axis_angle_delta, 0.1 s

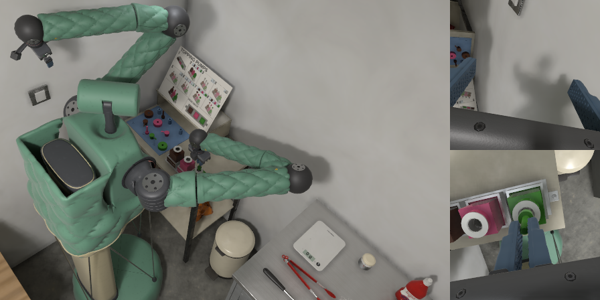R 471 -95 185, 17 0 -99, 0 -100 0, 9. L 8 362 749, 23 51 -83, -12 86 50, 110. Base. Camera -418 -879 1713, 52 38 -76, 72 -68 15

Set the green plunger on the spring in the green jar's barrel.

right position: 0.0 0.0 -0.4; gripper: 0.6
left position: 0.0 0.0 0.0; rotation: -1.00 -0.06 -0.02 0.1
base: 0.0 0.0 0.0
